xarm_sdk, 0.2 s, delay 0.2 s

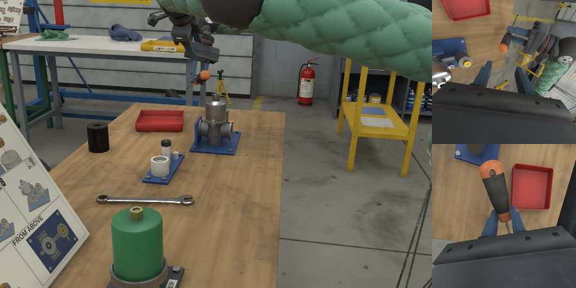R 883 -279 135, -1 45 -89, 81 53 26, 26. L 840 -132 271, -6 -69 -72, 1 -72 69, 50. Camera 399 1098 467, 27 -89 -36, -95 -30 2
right.set_servo_cartesian([883.4, -279.2, 134.7, 163.8, -21.6, 129.3])
right.set_gripper_position(203)
left.set_servo_cartesian([840.3, -131.5, 271.3, 136.2, 2.5, -2.0])
left.set_gripper_position(385)

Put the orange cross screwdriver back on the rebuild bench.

right.set_servo_cartesian([923.6, -336.1, 83.1, 170.8, -1.8, 165.6])
right.set_gripper_position(1)
left.set_servo_cartesian([839.8, -131.4, 271.6, 136.1, 2.5, -2.0])
